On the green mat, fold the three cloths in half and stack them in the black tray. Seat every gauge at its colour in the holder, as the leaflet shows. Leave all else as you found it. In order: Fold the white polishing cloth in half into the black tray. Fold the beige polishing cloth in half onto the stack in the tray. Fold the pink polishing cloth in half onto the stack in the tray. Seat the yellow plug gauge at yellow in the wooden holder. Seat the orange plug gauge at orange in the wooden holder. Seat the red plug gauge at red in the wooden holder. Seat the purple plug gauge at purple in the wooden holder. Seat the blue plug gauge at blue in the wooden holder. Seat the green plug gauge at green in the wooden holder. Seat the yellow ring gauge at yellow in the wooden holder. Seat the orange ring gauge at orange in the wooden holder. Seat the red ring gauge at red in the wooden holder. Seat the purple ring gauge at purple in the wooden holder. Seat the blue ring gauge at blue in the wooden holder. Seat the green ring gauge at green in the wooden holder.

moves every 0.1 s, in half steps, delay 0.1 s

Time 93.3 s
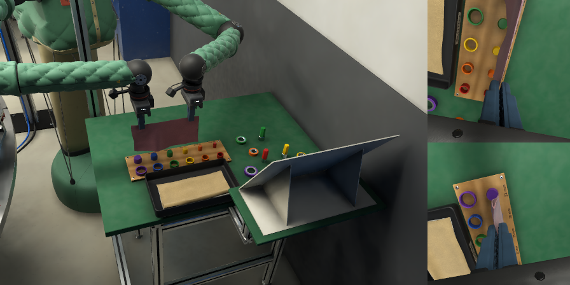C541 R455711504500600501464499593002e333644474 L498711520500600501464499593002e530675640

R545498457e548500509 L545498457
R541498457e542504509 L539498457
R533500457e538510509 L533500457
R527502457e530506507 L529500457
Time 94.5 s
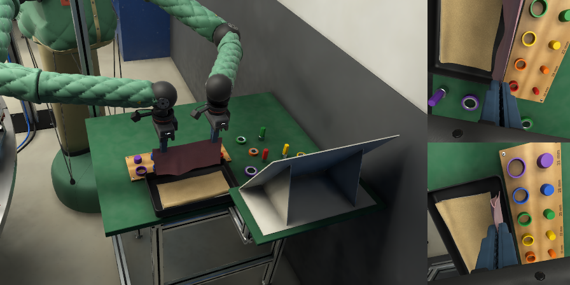C541 R474715480500600500465500594002e348644477 L517715496500600500465500594002e524671622

R502518492 L504518492
R502520492 L502520492
R502518488 L502518490
R502518486 L502518488
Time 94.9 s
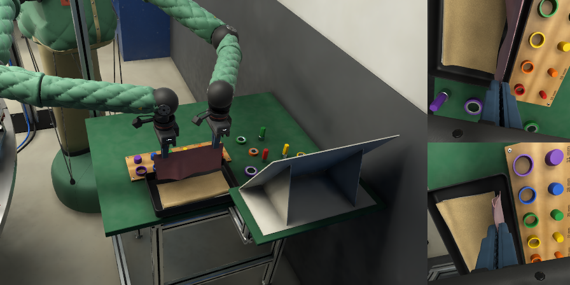C541 R475719477500600500465500594002e349647478 L518719494500600500465500594002e523672621

R504516486 L504516484
R506516484 L506516482
R506514482 L508514482
R505514480e524510509 L506514482
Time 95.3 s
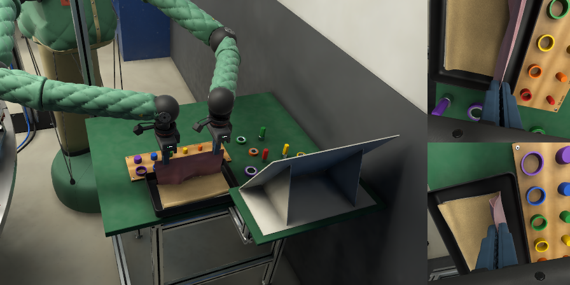C541 R477724474500600500465500594002e351649479 L519724490500600500465500594002e521673617

R505514480 L506514482
R505514480 L506514482
R506516482 L508514482e477496461
R506516482 L506516482
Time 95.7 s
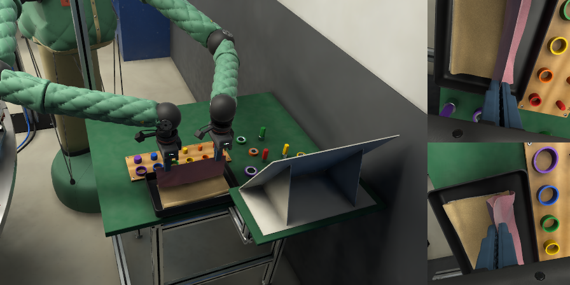C541 R478727470500600500465500594002e353650479 L521727486500600500465500594002e518674613

R506516482 L505516480
R506516482 L506516482
R506516482 L508514482
R506516482 L506514482e465512457
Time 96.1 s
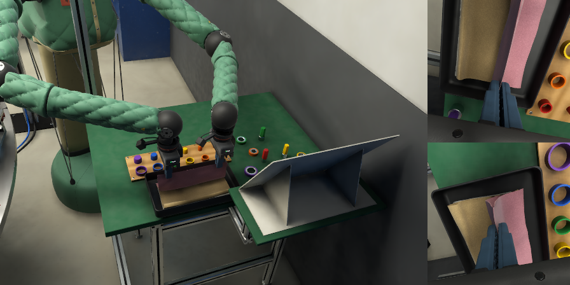C541 R480731466500600500465500594002e355652481 L522731482500600500465500594002e515674609

R506516482 L506516482e463514457
R506516482 L506518484
R506516484 L506516484
R506514486 L506514486
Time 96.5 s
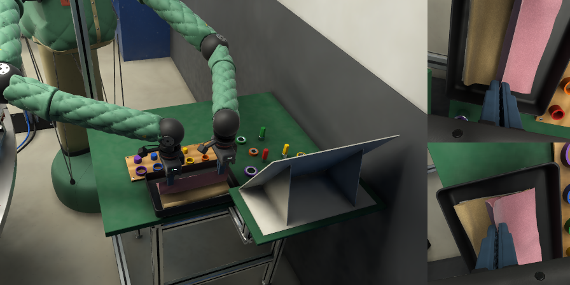C541 R481735462500600500465500594002e358654482 L524735478500600500465500594002e512676605

R504514486 L504514486
R504514486 L504514486
R504514486 L504514486
R504514486 L506512488
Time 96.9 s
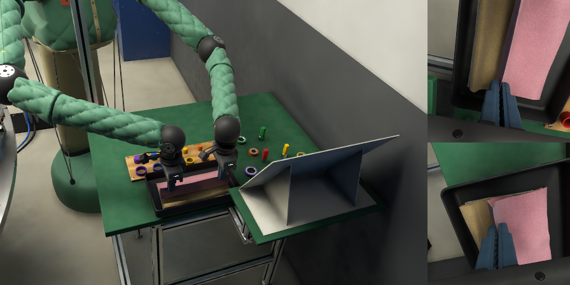C541 R483739458500600500465500594002e360656483 L525739474500600500465500594002e508676601

R504514486 L504512488
R504512488 L504512488
R504510488 L504512488
R504508488 L504508488
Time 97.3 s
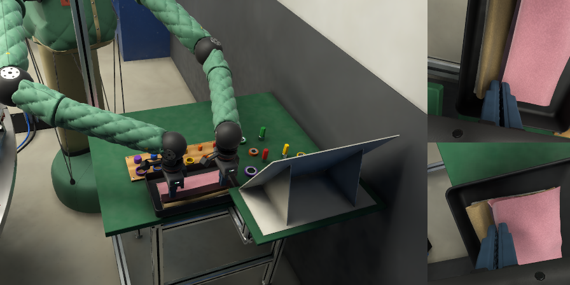C541 R484742455500600500465500594002e362658485 L526743471500600500465500594002e505676597

R502506490 L502504490
R502504494 L502502494
R502500496 L502500498
hold
